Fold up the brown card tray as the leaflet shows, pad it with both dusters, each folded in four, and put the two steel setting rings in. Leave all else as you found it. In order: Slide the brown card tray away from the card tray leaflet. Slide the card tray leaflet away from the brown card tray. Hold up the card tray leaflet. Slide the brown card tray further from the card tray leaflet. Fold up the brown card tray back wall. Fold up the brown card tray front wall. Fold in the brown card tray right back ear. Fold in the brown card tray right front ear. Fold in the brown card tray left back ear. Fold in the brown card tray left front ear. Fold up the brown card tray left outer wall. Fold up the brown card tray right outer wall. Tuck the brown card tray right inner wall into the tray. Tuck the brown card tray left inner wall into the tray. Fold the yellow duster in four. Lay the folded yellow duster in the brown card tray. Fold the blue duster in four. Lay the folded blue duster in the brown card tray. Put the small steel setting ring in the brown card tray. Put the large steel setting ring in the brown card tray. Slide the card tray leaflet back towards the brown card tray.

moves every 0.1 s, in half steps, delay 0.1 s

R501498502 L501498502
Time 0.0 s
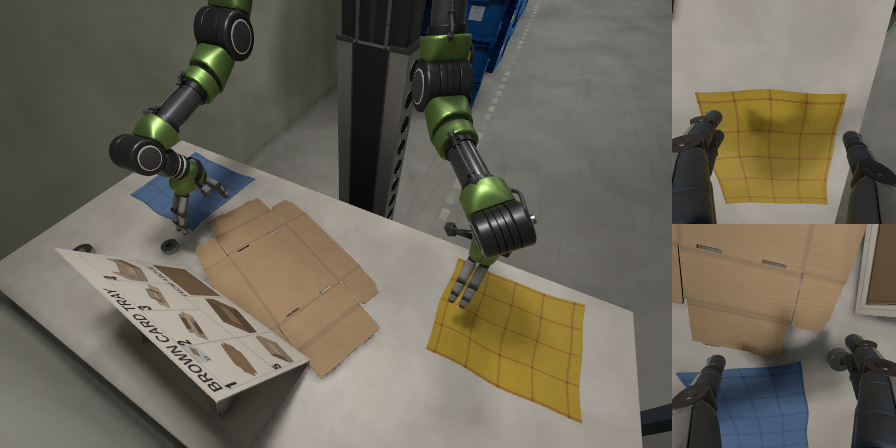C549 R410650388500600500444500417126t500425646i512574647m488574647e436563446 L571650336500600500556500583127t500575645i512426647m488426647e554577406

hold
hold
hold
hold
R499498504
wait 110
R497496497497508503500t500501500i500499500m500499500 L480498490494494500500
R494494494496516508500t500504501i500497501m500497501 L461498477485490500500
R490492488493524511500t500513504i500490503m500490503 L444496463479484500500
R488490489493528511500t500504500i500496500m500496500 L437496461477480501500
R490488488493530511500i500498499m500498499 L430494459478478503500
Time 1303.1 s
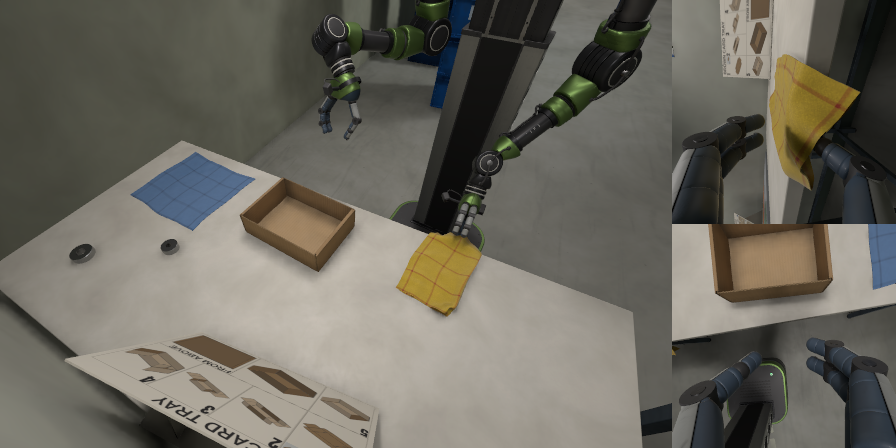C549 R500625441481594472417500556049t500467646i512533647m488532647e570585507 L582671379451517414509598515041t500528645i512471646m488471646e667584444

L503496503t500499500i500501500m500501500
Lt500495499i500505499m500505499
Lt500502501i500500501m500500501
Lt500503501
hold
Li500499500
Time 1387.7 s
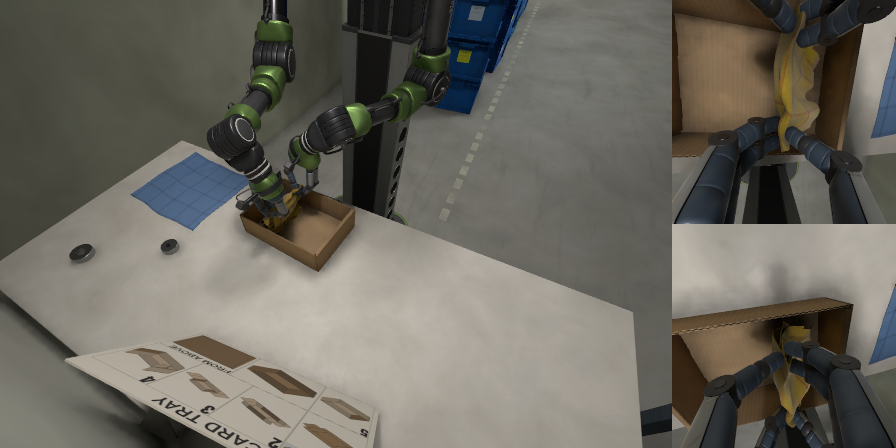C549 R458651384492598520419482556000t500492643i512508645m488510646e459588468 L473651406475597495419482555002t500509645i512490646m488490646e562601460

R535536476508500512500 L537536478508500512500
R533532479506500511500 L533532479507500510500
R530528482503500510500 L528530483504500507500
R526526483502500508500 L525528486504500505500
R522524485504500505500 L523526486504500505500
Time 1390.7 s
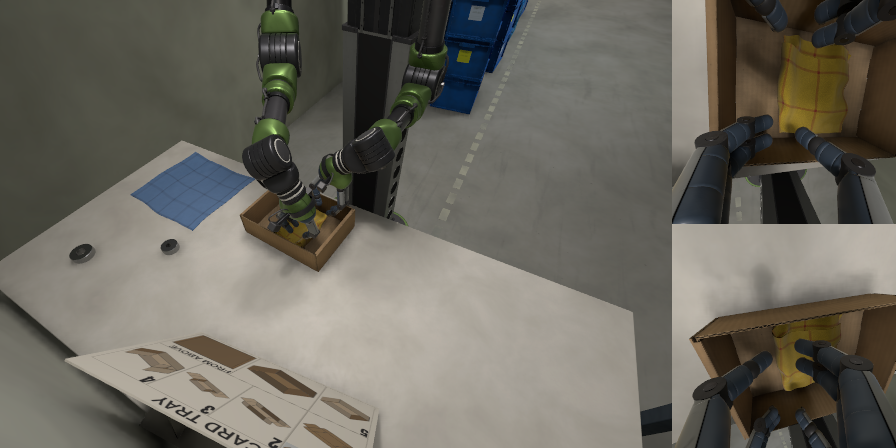C549 R473652373493598518419484556024t500479646i512520646m488520647e464581458 L491652395476597495419483555025t500521645i512480647m488480647e561601463

R494446506491500490500t500498500i500502500m500502500 L508446504492500488500t500502500i500498500m500498500
R488450510491498492500 L506450506493500490500
R483454514490498495500t500498500i500502500m500502500 L502452508493500492500t500502500m500498500
R474456519491500497500 L501456510496500493500i500499500
R464458526491500497500t500498500i500502500m500502500 L500458513496500493500t500502500i500498500m500498500
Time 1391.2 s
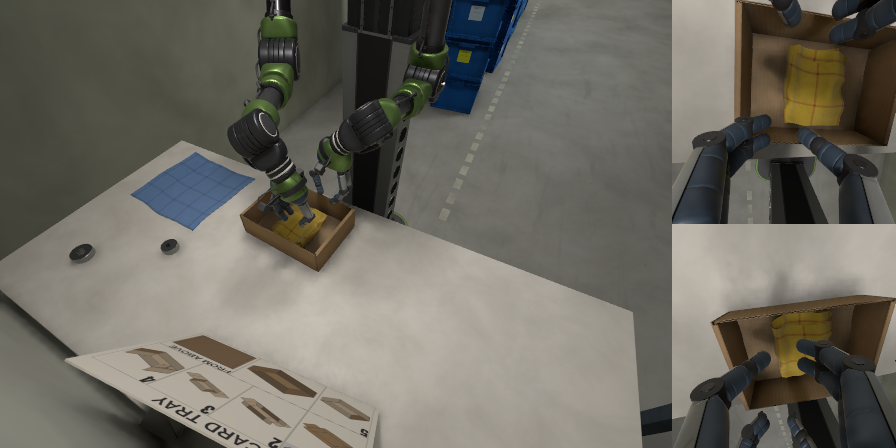C549 R471641374498599511418492556029t500476646i512522647m488522647e462586465 L493641395484598490418492556029t500524645i512478647m488478647e562601464

R456458533491500497500t500499500 L501460516496500493500
R447460538489500497500t500498500i500502500m500502500 L500460519496500493500t500502500i500498500m500498500
R442462541489500497500 L496460522496500493500
R440466542491500497500 L496464522496500493500
R458476532 L497476516
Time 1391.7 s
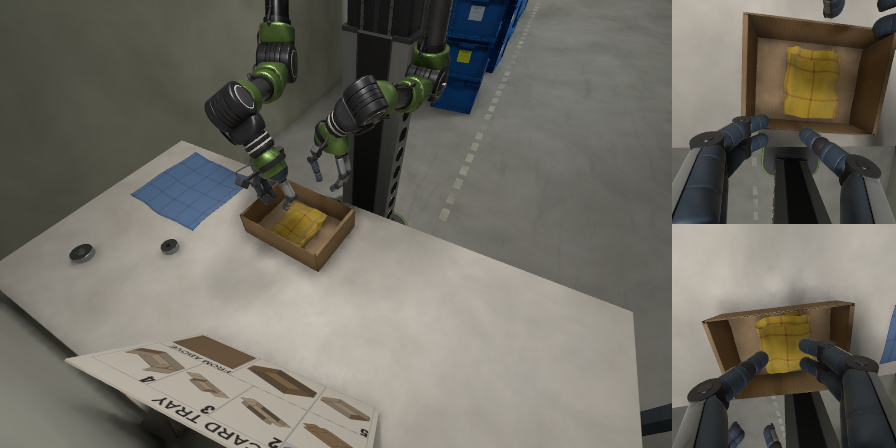C549 R461633381500600503418499557033t500474646i512524647m488524647e459590473 L492633398488598487417498556034t500526645i512476647m488476647e562601463

L499488509
hold
hold
hold
R501498502
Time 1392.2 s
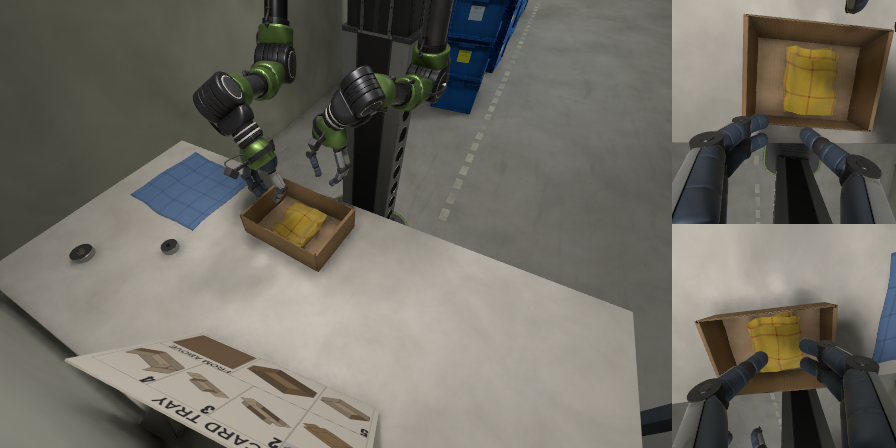C549 R457631383501600502418500557034t500474646i512525647m488525647e457592476 L492631400490599486417499556034t500526645i512475647m488475647e563601463

R501490502e500490500 L499490503e499492498
R499474503e500476500 L499476503e499476498
R501456502e500460500 L499456503e499460498
R501442502e499450498 L501442502e499452496
R501436502e499448498 L501436502e497450497
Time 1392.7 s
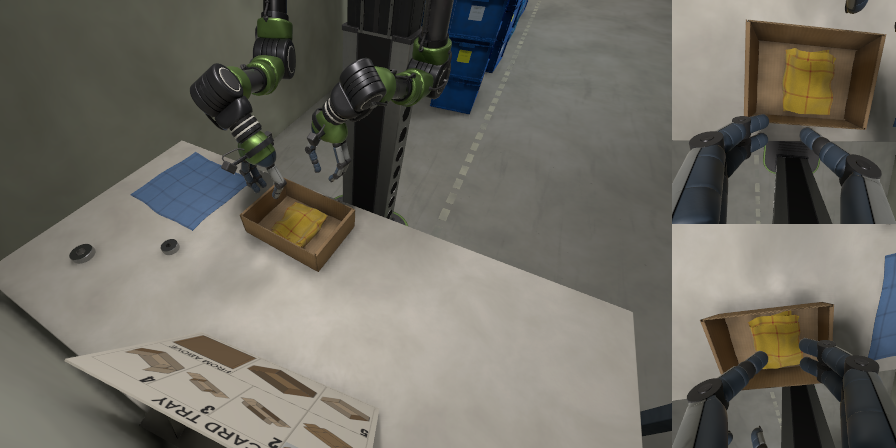C549 R457625383501600502418500557034t500474646i512525647m488525647e457586476 L492625400490598486417499556034t500526645i512475647m488475647e563595463

R501440502e499448498 L501442502e497450497
R501446502e499448498 L501446502e499450498
R501450502e500448500 L501450502e500448500
R501448502e500448500 L501448502e500448500
R501448502e500448500 L501450502e500448500
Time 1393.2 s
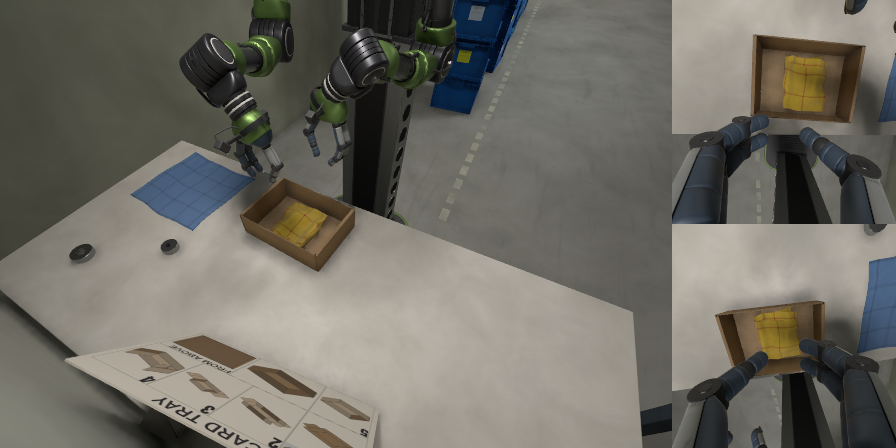C549 R457613383501600502418500557034t500474646i512525647m488525647e457575476 L492613400490598486417499556034t500526645i512475647m488475647e562584463

R501458502e501450502 L501458504e503448501
R501474502e501464502 L501474504e503462501
hold
hold
hold
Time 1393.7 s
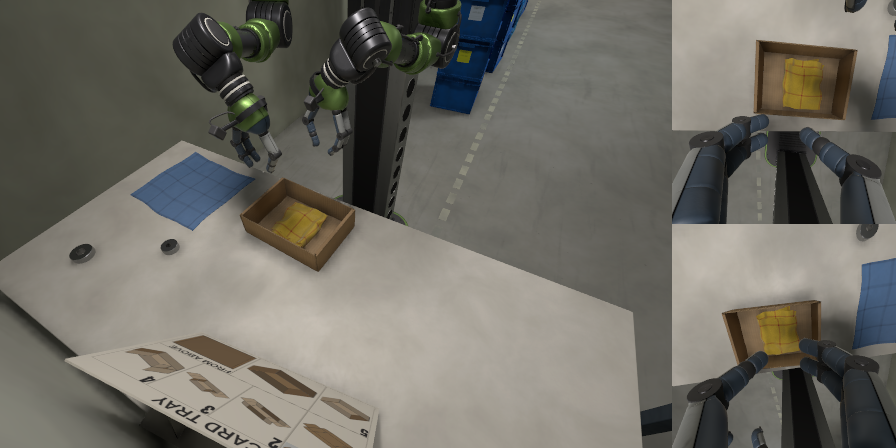C549 R457608383501600502418500557034t500474646i512525647m488525647e457568476 L492608400490599486417499556034t500526645i512475647m488475647e563577463

hold
hold
B501495500
B504487500
R497498505 B508476501
L491498505 B511465501
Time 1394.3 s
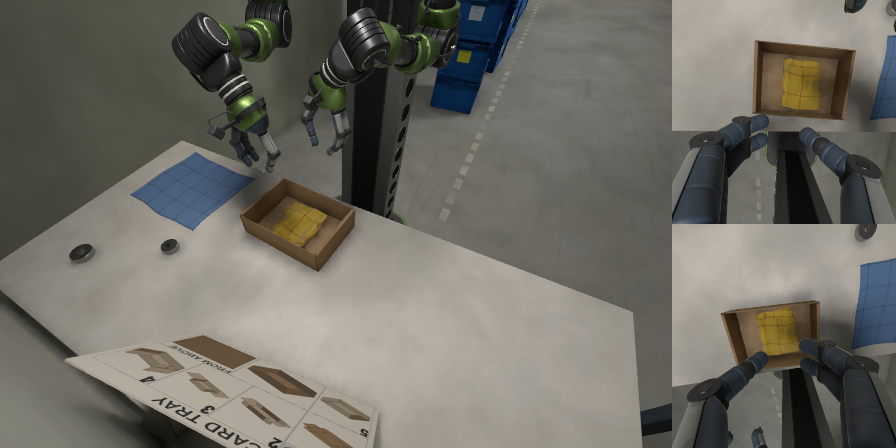C549 R455607384501600502418499557034t500474646i512525647m488525647e452568477 L490607400489598486417499556034t500526645i512475647m488475647e558577465

B514455501
B517447500
B519441500
B519437501
B520435502
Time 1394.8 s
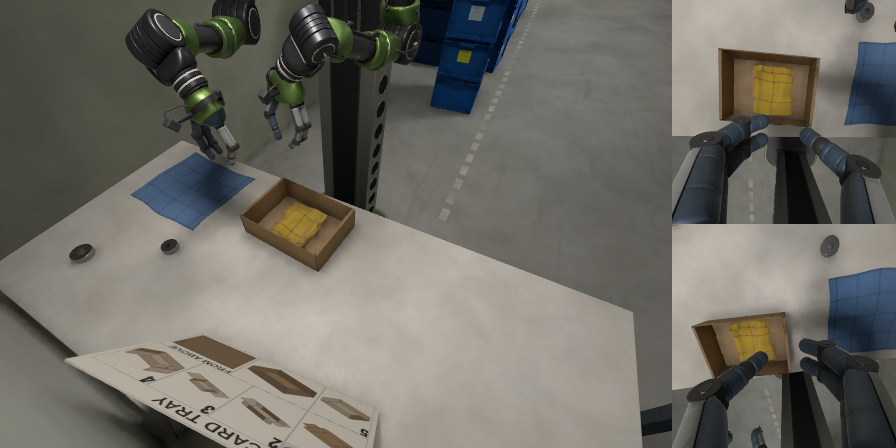C549 R427607393501600502418500557034t500474646i512525647m488525647e424568486 L462607409490599486417499556034t500526645i512475647m488475647e530577474

B520435501
B520437501
B518441501
B517447501
B514455500
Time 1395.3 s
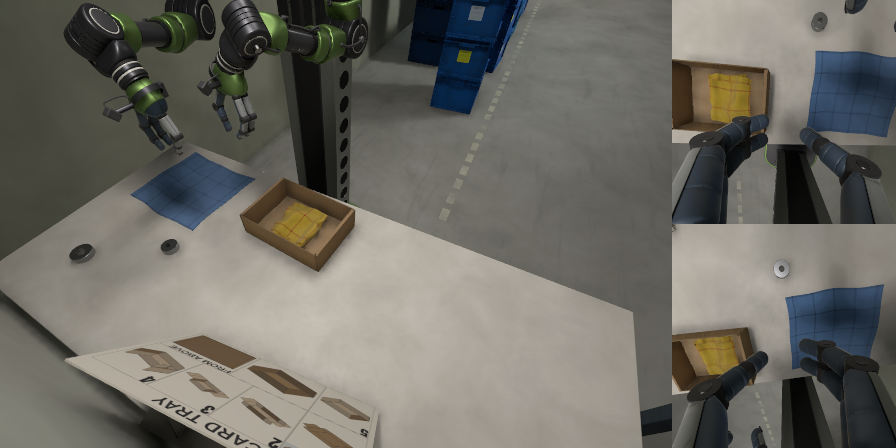C549 R397607402501600502417500556034t500474646i512525647m488525647e398568494 L433607419490599486417499556034t500526645i512475647m488475647e503577483

B511463500
B508473500
B505485501
hold
hold
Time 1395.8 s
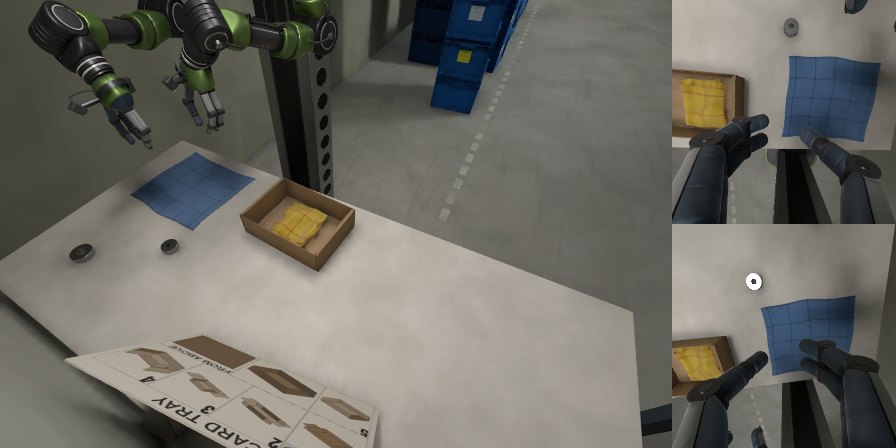C549 R379607408502600502417500556034t500474646i512525647m488525647e380568500 L415607424490599486417500555034t500526645i512475647m488475647e486577488

hold
hold
hold
hold
hold
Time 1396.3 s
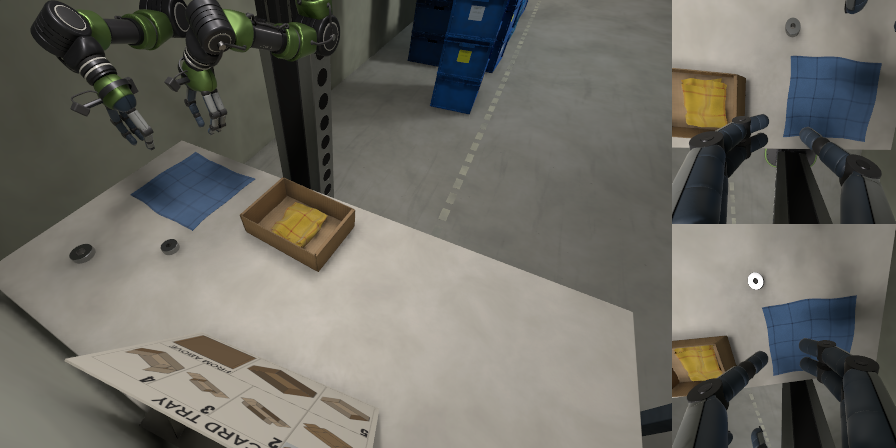C549 R381607407501600502417500556034t500474646i512525647m488525647e380568500 L416607424490599486417499555034t500526645i512475647m488475647e486577488

hold
hold
R487512525495488506500i500501500m500501500 L500512500494512500500i500499500
R470524549492474513500t500499500m500502500 L498524501487526500500t500501500m500499500
R454536567488466516500 L494536502485534499500i500499500
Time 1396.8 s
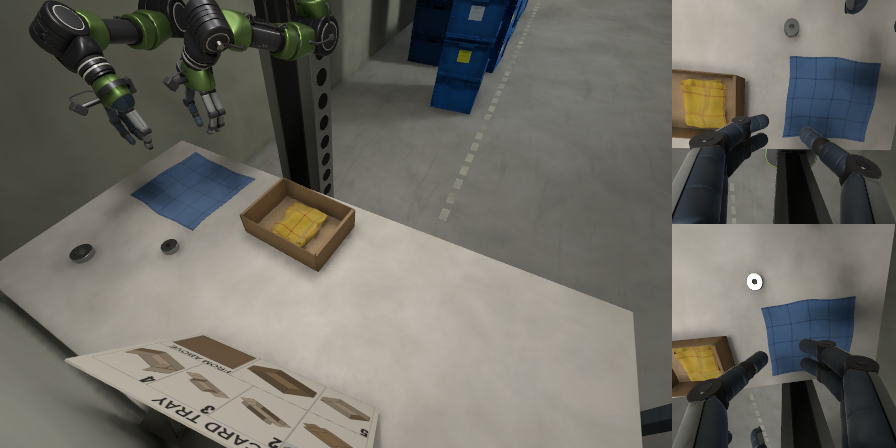C549 R379608409499600501415499553034t500474646i512525647m488525647e380570503 L416609423489598485419500558034t500526645i512475647m488475647e486577488

R453536569487462519500t500498500i500502500 L492536502482538497500t500502500i500498500m500498500
R455536569486462517500m500501500 L492536502482538497500
R458536566487462519500m500501500 L494536500482538497500
R461536563487462519500 L496538499483536499500t500501500
R464538560487462519500t500499500i500501500m500501500 L496538499483536499500t500501500i500499500m500499500
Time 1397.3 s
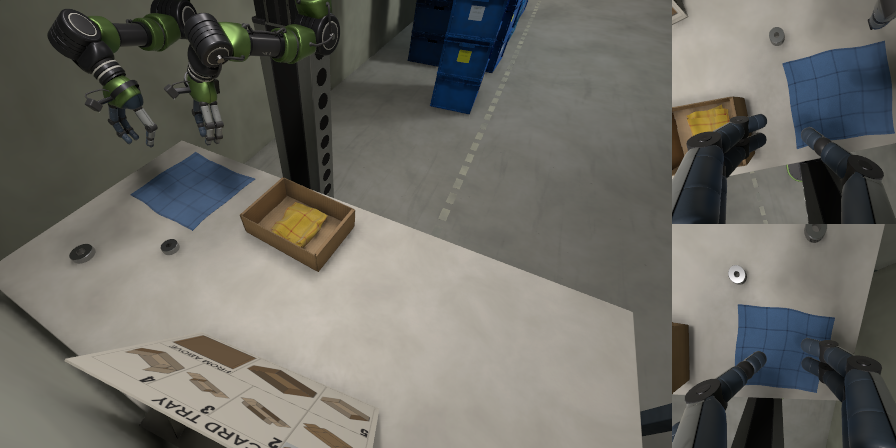C549 R369617423488599488404491528038t500472646i512527647m488527647e381575518 L414617423486596476438511578038t500528646i512473647m488473647e487577489

R468538556487462519500 L496536499483536499500
R469538554487464519500t500499500i500502500m500502500 L494536500482536497500t500501500i500498500m500498500
R474536550487464519500i500501500 L494536500482536497500t500501500i500499500
R477536547489464518500t500498500i500502500 L494536500482538497500t500502500i500498500
R480536542494464514500i500501500 L494536500486536494500
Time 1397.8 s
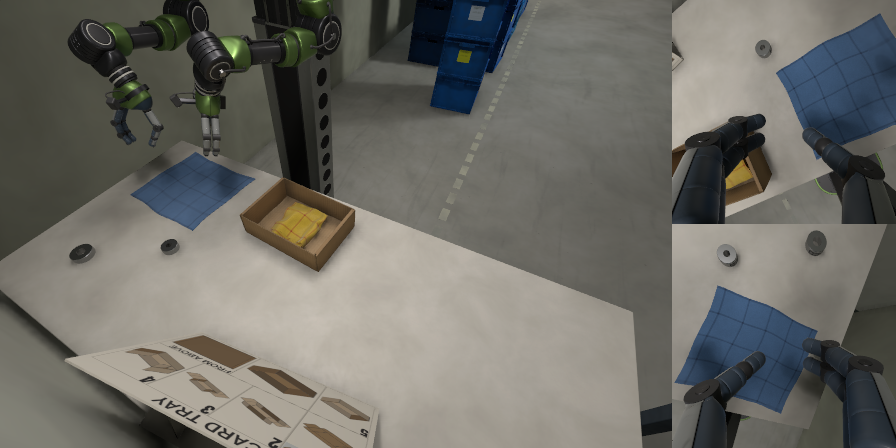C549 R362625434480594473402480502041t500471646i512528647m488529647e384577532 L413625422479592468462522590041t500529646i512472647m488472647e488577489

R481536540502464514500i500501500m500501500 L494536500489534491500m500499500
R483536539506466513500 L493536498492534488500
R485536538508466512500t500499500i500502500m500502500 L493536498494534487500t500501500i500499500m500498500
R487538538510466512500 L491536499494534487500
R488538535510466512500t500499500 L492536501494532487500t500502500i500499500
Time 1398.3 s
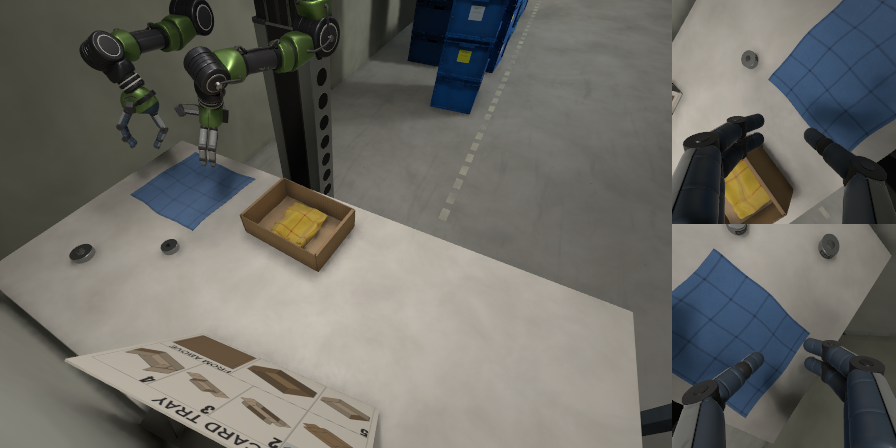C549 R357633442479593469408470475044t500469646i512530647m488530647e385578536 L411633422477592467489531594044t500531646i512470647m488470647e485577485

R488536535508466512500 L492536501494532487500t500501500
R489534533507466510500t500498500i500501500m500501500 L492534501494532487500t500502500i500498500m500498500
R491534532507466510500 L492534501494532487500t500501500
R492536528510466512500i500502500m500502500 L492534501492532488500t500501500
R493536525508466512500i500501500 L492536501492534488500t500501500
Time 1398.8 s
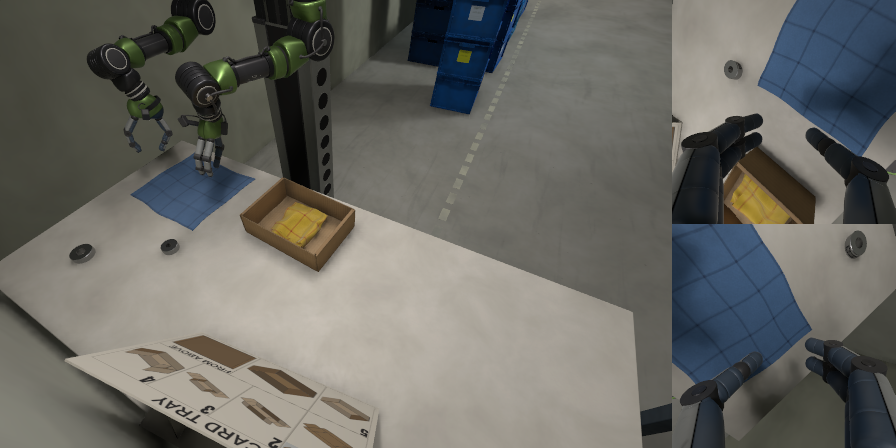C549 R355641449479593469420465451047t500467646i512531647m488531647e386578537 L409641421478592468515535592048t500533646i512468647m488468647e481578481

R494536521508466512500t500499500i500502500m500502500 L494536500492534488500t500502500i500498500m500499500
R495534518508466512500i500501500 L492534501494534489500
R499534515510468512500 L494532502494530489500t500501500i500499500
R499532511512476505500 L494532502500524487500
R500532506514484498500 L494532500508516487500
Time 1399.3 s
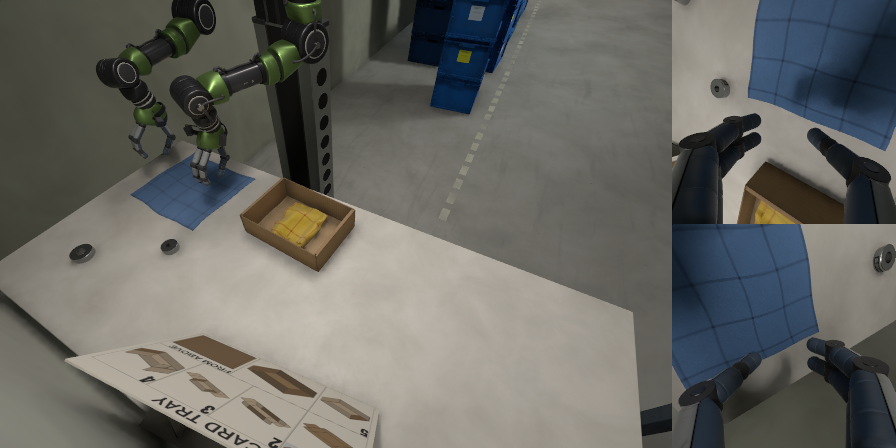C549 R353649453479593469439463430050t500466646i512533647m488533647e386578537 L407649421479593469540537584051t500534646i512467647m488467647e477578477

R499530504517490493500 L494532500512510486500
R499530503518492490500 L494530500515506487500
R499530504518492490500 L494530500515506487500
R499530504518492490500 L496530501517506486500
R501528504518492490500 L496528501517508486500
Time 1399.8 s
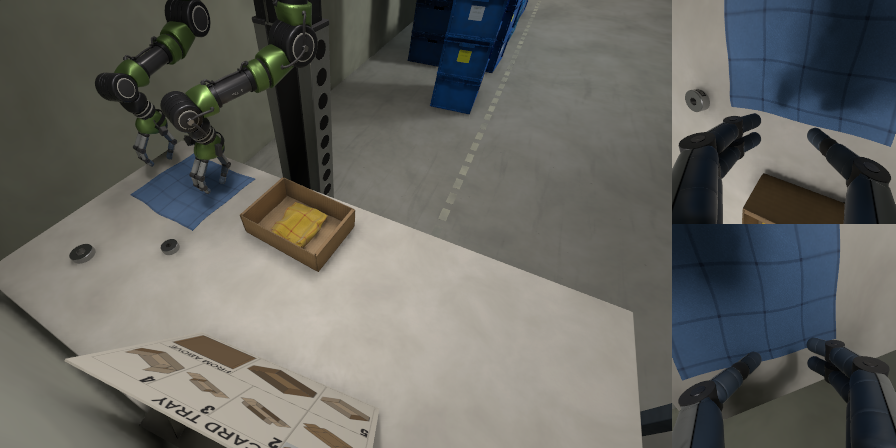C549 R353656454486597480443476421050t500466646i512533647m488533647e382577528 L406656421486597480550524583051t500534646i512467647m488467647e469577470

R501526502516492491500 L496526501515506487500
R500518500510494493500 L498518501510504493500
L500508500505502496500
hold
hold
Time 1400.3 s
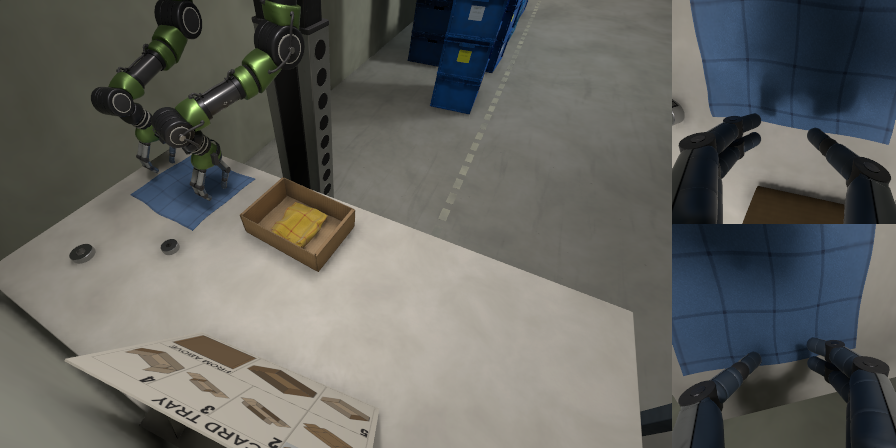C549 R353661454492599488446486417050t500466646i512533647m488533647e380576522 L405661421492599489554514583051t500534646i512467647m488467647e463576465

hold
hold
hold
hold
hold
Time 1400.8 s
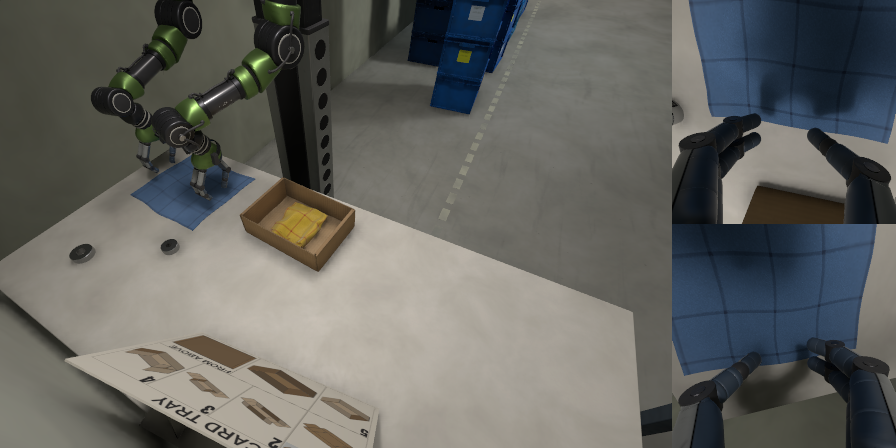C549 R353661454492599488446486417050t500466646i512533647m488533647e380576522 L405661421492599489554514583051t500534645i512467647m488467647e463576465

R503498501
hold
hold
R495512504506500498500 L495512506503498497500
R489526506509498495500 L492526507507498496500
R487534504510498493500 L489534506510498493500
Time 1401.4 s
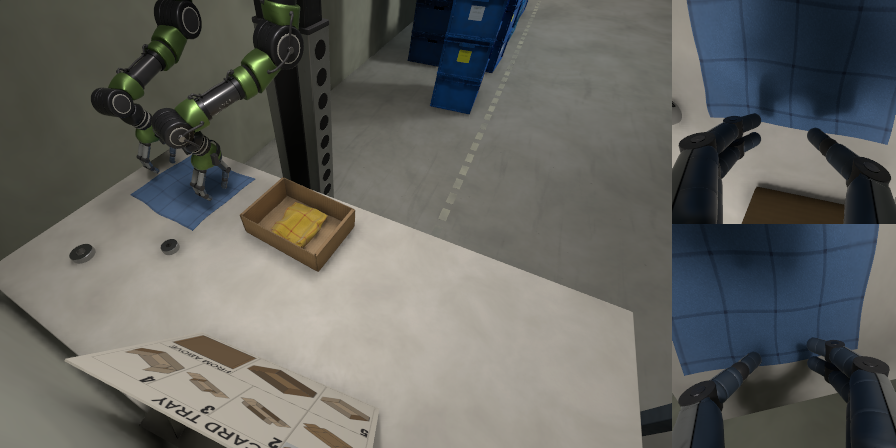C549 R352663455493599491446489417050t500466646i512533647m488533647e378575520 L405663422494599490554512584051t500534645i512467647m488467647e461575464

R489532504510498493500 L490532503512498492500
R494528502509498495500 L494526502
R499522503507498496500 L499522503505498496500
R501518502 L501520504504500499500
R501516504504500499500 L501518504504500499500
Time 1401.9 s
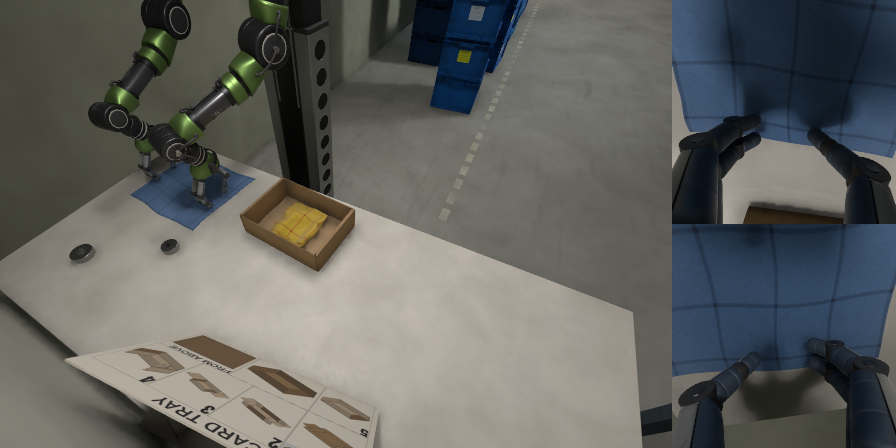C549 R351669455498600497447496415050t500466646i512533647m488533647e374572512 L403669422498600496553504585051t500534645i512467647m488467647e454573458

R501514502 L501516502504500499500
R501512502504500499500 L500512500
R500508500 L500506500502500499500
Rt500499500
L501506502500500500500
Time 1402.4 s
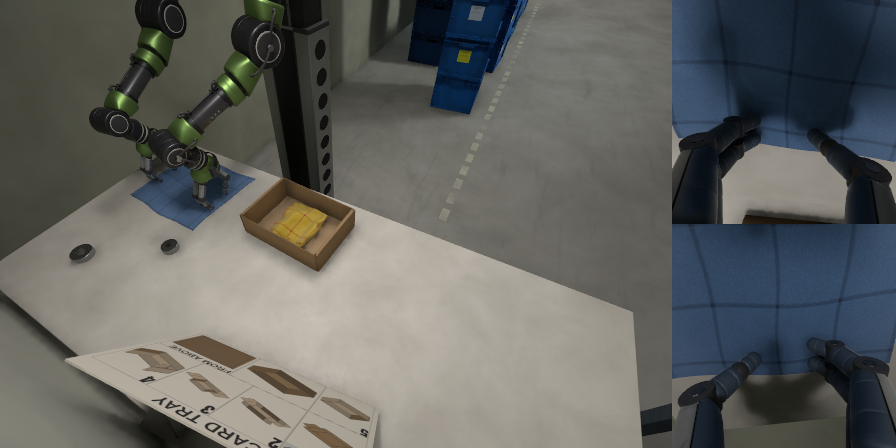C549 R351671455499600499447499415050t500466645i512533647m488533647e373571508 L403671422499600499553502585051t500535645i512467647m488467647e452571456

hold
Rt500499500 Lm500499500
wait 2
R501504504t500502500i500498500m500498500 Lt500498500i500503499m500502499
R504504505t500508499i500494499m500494499 L504506505t500492499i500507499m500506499
R504504507t500512498i500490498m500490498 Lt500487498i500510498m500510498
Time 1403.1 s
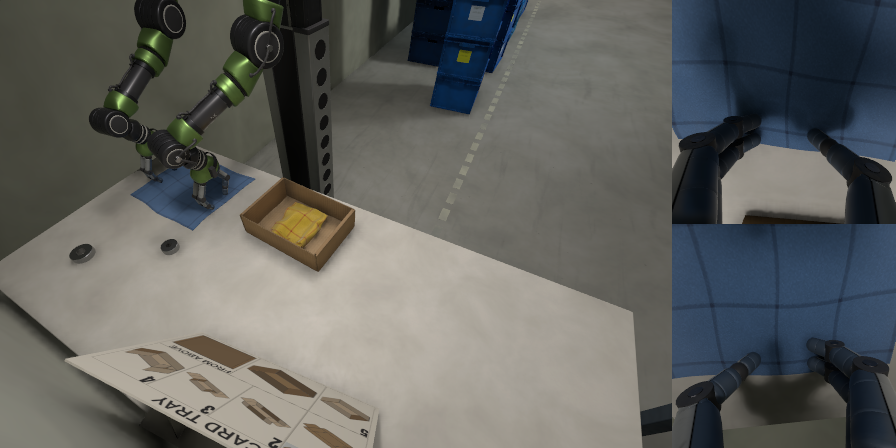C549 R351671455499600499447499415047t500468645i512531646m488531646e373571508 L403671422499600499553501585047t500533645i512469646m488469646e451571455

R504504507t500513497i500490498m500489498 L504504507t500487497i500510498m500510498
Rt500511498i500491499m500491499 L504504505t500489498i500509499m500510499
R504502505t500508499i500492499m500492499 L506502506t500492499i500508499m500508499
R504500507t500506499i500493499m500494499 L506502506t500494499i500506499m500507499
R507500508t500505500i500494500m500495500 L507500508t500495500i500506500m500506500
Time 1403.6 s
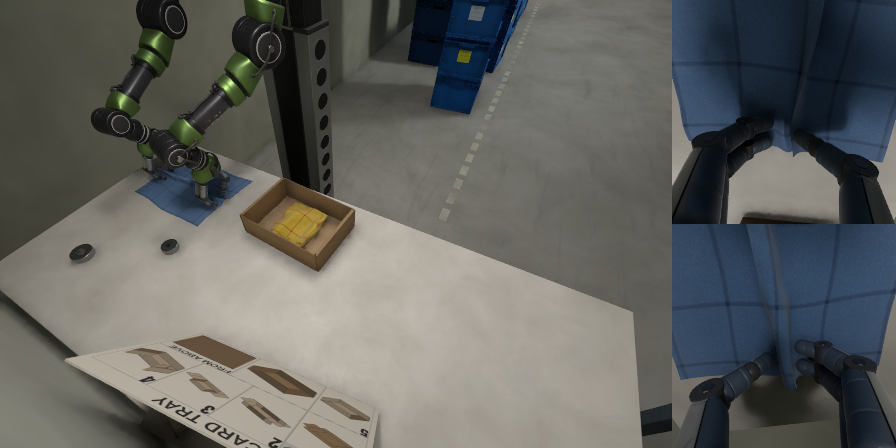C549 R351672456499600499447498415017t500484642i512518644m488518644e374572510 L404672423499600499553502585017t500517642i512482644m488483644e453572457

Rt500502500i500497500 Lt500498500i500503500m500503500
R504500507t500501501 L504500507t500499501m500502501
R504500507t500499502i500499501m500499501 L504500507i500501501
R504500507 L506500506
R504500507t500502500i500497500m500497500 L506502506t500498500i500503500m500502500
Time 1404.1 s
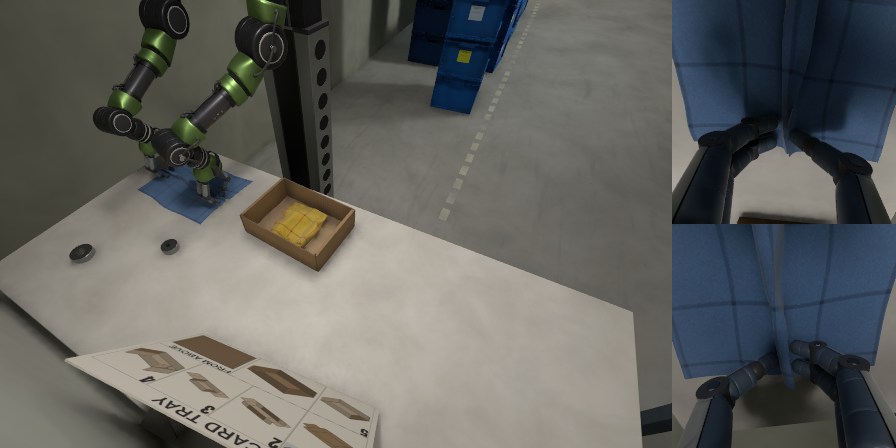C549 R352671457499600499447498415012t500486643i512515645m488515645e374572512 L404672424499600499553502585011t500514642i512486645m488486644e454572458

R504502507t500504499i500496499m500495499 L506502506t500497500i500504500m500504500
R504502507t500505499i500495499m500495499 Lt500494499i500505499m500505499
R504500507t500505499i500495499m500495499 L504502507t500494498i500505498m500505499
R504500507t500505499i500495499m500495499 Lt500495498i500505498m500505499
R504500505t500504499i500496499m500495499 L504500507t500496499i500504499
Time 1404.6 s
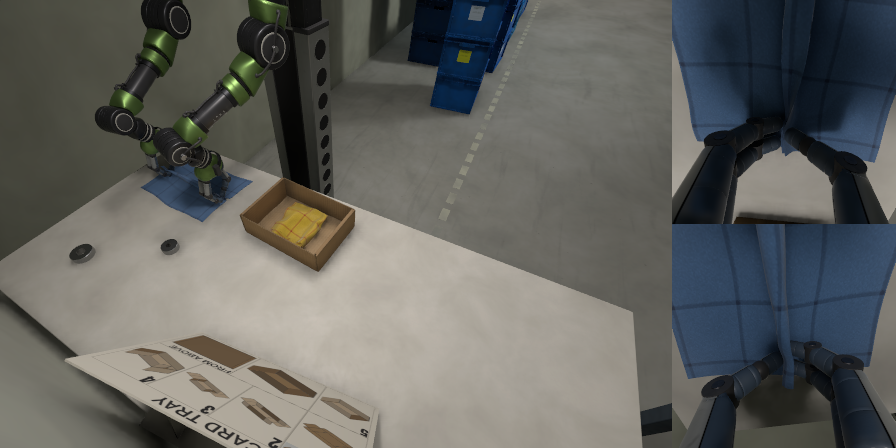C549 R353672458499600499447498415000t500492642i512509644m488509644e375573513 L405672425499600498553502585002t500509642i512490644m488490644e455573459

R504500505t500504498i500496499m500495499 L506500506
R504500505t500505498i500496499 L506500506i500504499m500504499
R504500507 L506500506t500495498i500505499m500504499
R505500509i500496499m500496499 L507500508
Lm500504499
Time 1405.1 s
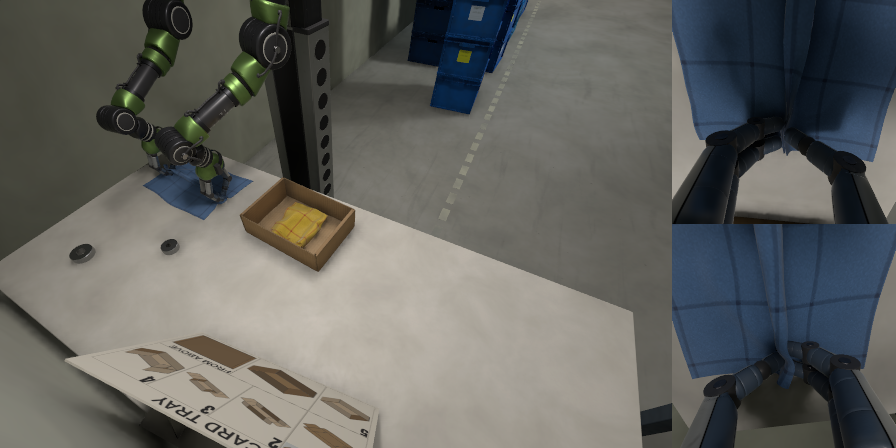C549 R353672459499600499447498415000t500493642i512507644m488508644e376573514 L406672426499600499553502585000t500509642i512491644m488492644e456573460

R504500505
hold
Ri500496499
Lm500504499
hold
Lt500494498
R501498502498500501500m500495499
R503486501494500502500 L503488501495500504500i500505499m500505499
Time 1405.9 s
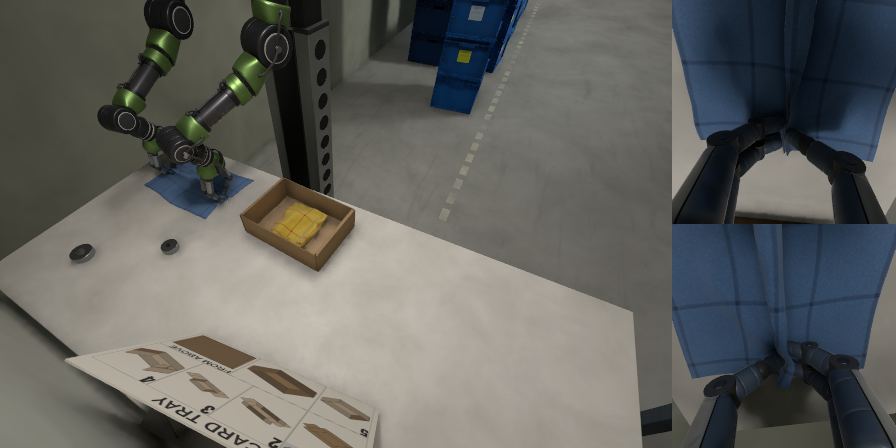C549 R354672460499600499447498415000t500493642i512507644m488507644e376573515 L406672427499600499553502585000t500509642i512491644m488492644e456573460

R503472501489502506500 L504474501489502506500
R504462501486502509500t500506498 L506460498486502509500i500506498
R504458501487502511500i500496498 L506456498486502509500t500493497m500505498
R504456501487502511500i500495498 L506456498487500511500
R503456497486502509500m500495498 L503458497487500511500i500506498
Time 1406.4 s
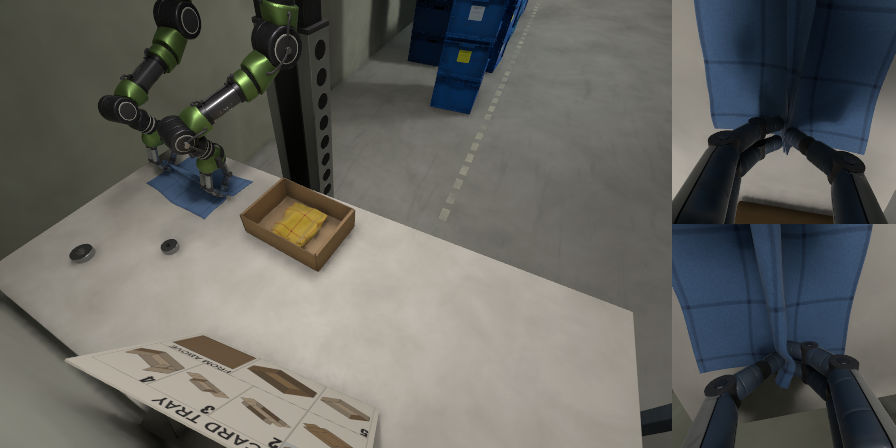C549 R354665460494599491446489416000t500493642i512507644m488507645e381576525 L407665426494599491554511584000t500509643i512492645m488493645e464576467

R501458497486500509500t500506498 L503458497484502509500
R501458496486500509500 L501458496484502509500
R501458496487500511500 L501456496486502509500
R501456496487502511500 L500456494486502509500
R499456492487502511500i500494498 L499456490486500509500
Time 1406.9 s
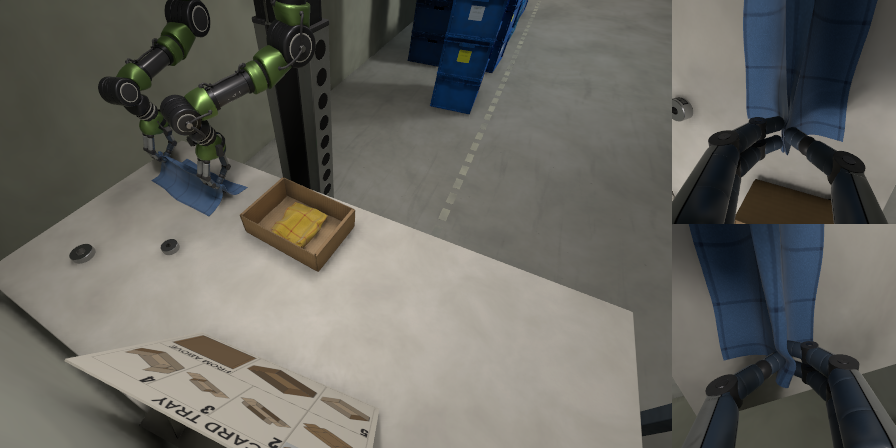C549 R354656458487597481447477419000t500493643i512507644m488507645e384577533 L406656425487597480553524581000t500509643i512492645m488493645e472577473

R496456489486502509500 L497456484486500509500
R495456485486500509500m500494498 L494456481487500511500
R492456482486500509500 L491456478487502511500
R491454478487500511500 L488456475487502511500
R488454476487502511500t500507497 L487456473486500509500
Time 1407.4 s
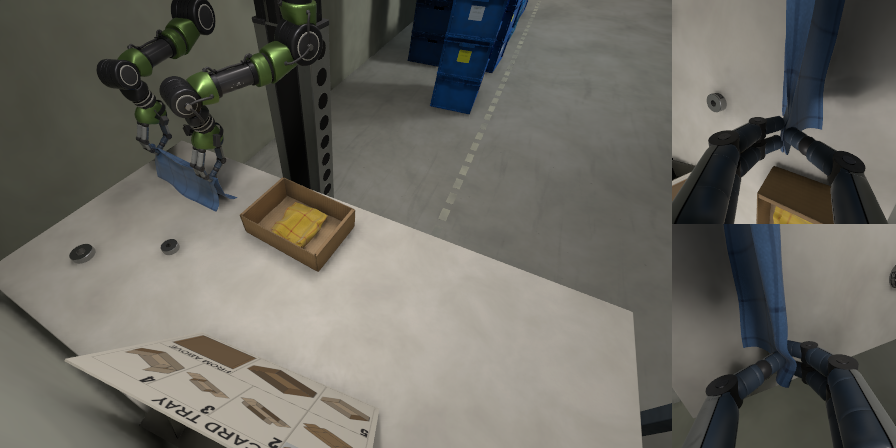C549 R353647455481594472448466422000t500493643i512507645m488507645e386578537 L405647421480594471552535578000t500509643i512492645m488492645e475578475

R488454475486502509500i500494498 L487454471486500509500
R487454473486502509500 L486454469486500509500
R484454469486500509500 L483454466486502509500
R485456471487500511500 L483456466486502509500
R490468480i500493497 L488468476
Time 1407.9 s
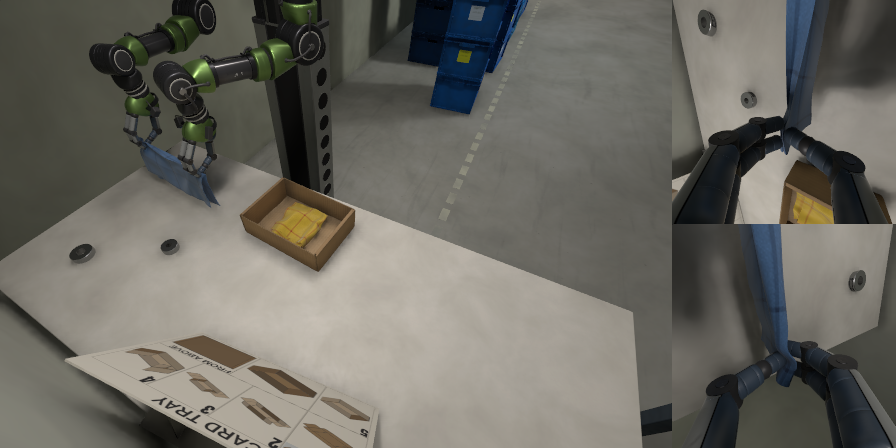C549 R350636448474588461450453427000t500493643i512507645m488507645e386578537 L401636413474588461549547573000t500509643i512492645m488492645e475578475

R495484491495500504500
hold
hold
hold
hold
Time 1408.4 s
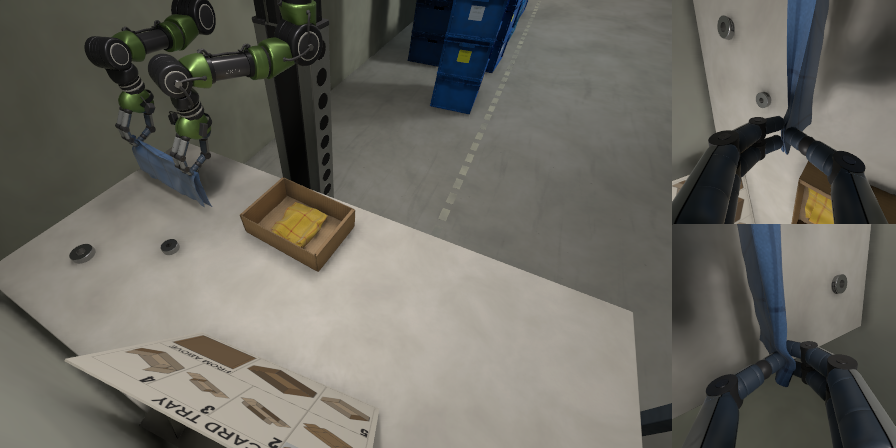C549 R349633446472587459451450428000t500493643i512507645m488507645e386578537 L400633411472587459549550572000t500509643i512492645m488492645e475578475

R503510503 L503510501
R504520505 L503520503
R507528508 L506528506
R507530510 L507530510
R509532514 L511534513
